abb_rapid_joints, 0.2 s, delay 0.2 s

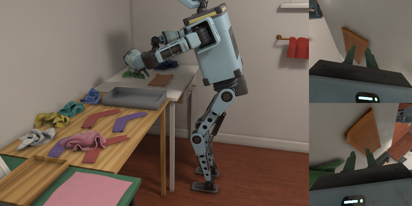R joints 87 53 -83 84 117 -77 -45, 469 -255 883, -27 56 -79, -86 24 46, 31. L joints 84 22 -77 72 106 -81 -42, 474 40 862, -41 -49 -77, 89 -3 -45, 31. Torso joints 460. Base. Camera -235 2115 1489, 28 -89 -36, -96 -29 -2
T_ROB_R: MoveAbsJ [87.4,53.3,-82.6,84.1,116.7,-77.1,-44.9], vmax, fine, tool0;
T_ROB_R: g_MoveTo 30.9;
T_ROB_L: MoveAbsJ [83.8,22.0,-77.4,71.7,106.1,-80.7,-41.7], vmax, fine, tool0;
T_ROB_L: g_MoveTo 31.5;
Set_torso [460.0];
Set_base [0.0,0.0,0.0];

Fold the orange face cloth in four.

T_ROB_R: MoveAbsJ [92.0,57.2,-84.7,99.6,104.8,-70.4,-23.3], vmax, fine, tool0;
T_ROB_R: g_MoveTo 32.9;
T_ROB_L: MoveAbsJ [82.0,30.4,-74.7,84.2,103.6,-73.9,-40.5], vmax, fine, tool0;
T_ROB_L: g_MoveTo 35.5;
